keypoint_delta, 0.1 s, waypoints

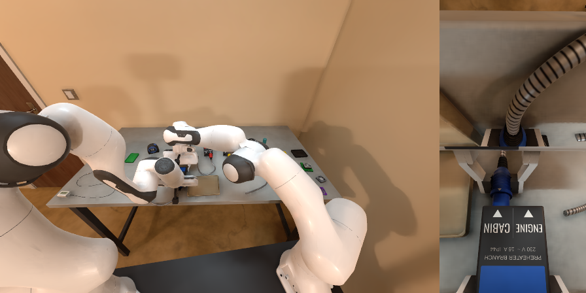R -231 658 629, 2 85 -52, -100 0 -4, 60. L -213 660 517, -1 92 40, -100 0 -3, 22. Camera 1528, 0 61 79, 100 0 0

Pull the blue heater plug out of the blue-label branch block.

R503499508490498498510498498 L502499493519500501476500501
